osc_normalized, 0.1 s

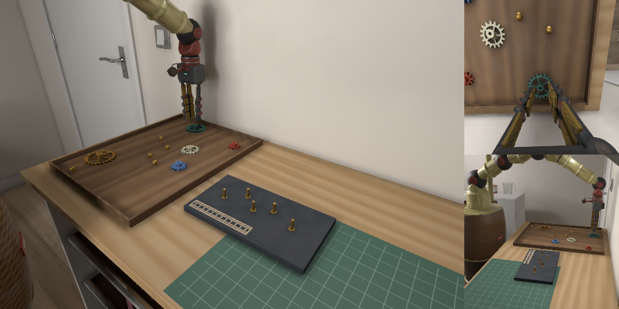R 772 253 907, -1 0 -100, -29 96 0, 32. Camera 316 -639 1277, 51 72 -48, 82 -57 0

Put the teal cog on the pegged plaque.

[0.006, -0.001, -0.014, 0.000, 0.000, 0.000, 0.52]
